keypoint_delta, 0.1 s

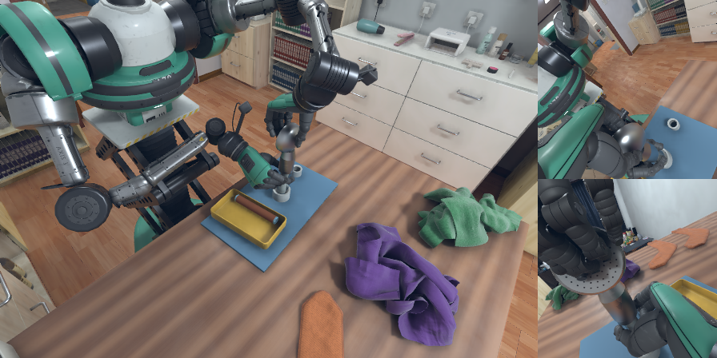R 76 495 508, 84 51 18, 21 -1 -98, 5, tips 20 31 123, 16 57 123, 7 45 59, -10 43 56, -22 42 51. L 68 368 509, -1 100 1, 45 1 -89, 23, tips 20 -26 124, 17 -66 126, 4 -62 125, -11 -58 120, -28 -59 109. Base. Camera 579, 3 71 71, 100 -4 0

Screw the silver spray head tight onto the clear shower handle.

R500500498500499500498499509t498520493i503484493m500500502r500500499l500499500 L499500501494500513506500486t494475491i502517494m500505498r500501500l500500500 B500500500
